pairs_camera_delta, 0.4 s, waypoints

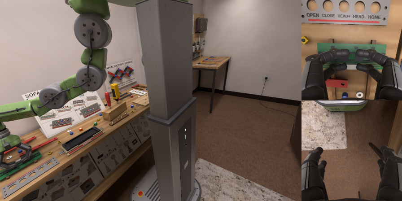R 297 184 1203, 10 90 42, -77 -20 60, 126, tips 18 -74 147, 18 74 147, -18 74 147, -18 -74 147. L -626 302 649, 25 92 29, -62 38 -69, 11, tips 18 15 129, 18 -12 127, -18 -18 130, -18 18 130. Base. Camera 1330, -9 -90 -43

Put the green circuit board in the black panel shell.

R: position x=+0 y=+0 z=+0 rotation rx=+0.0 ry=-0.1 rz=+0.1 index index_x=+0 index_y=+0 index_z=+0 middle middle_x=+0 middle_y=+0 middle_z=+0 ring ring_x=+0 ring_y=+0 ring_z=+0 | L: position x=+3 y=-43 z=-9 rotation rx=+0.0 ry=+0.1 rz=-0.1 grip=+1 thumb thumb_x=+0 thumb_y=+0 thumb_z=+0 index index_x=+0 index_y=+0 index_z=+0 middle middle_x=+0 middle_y=+7 middle_z=-3 ring ring_x=+0 ring_y=-6 ring_z=-3 | base forward=+0 left=+0 turn_left=+0.0
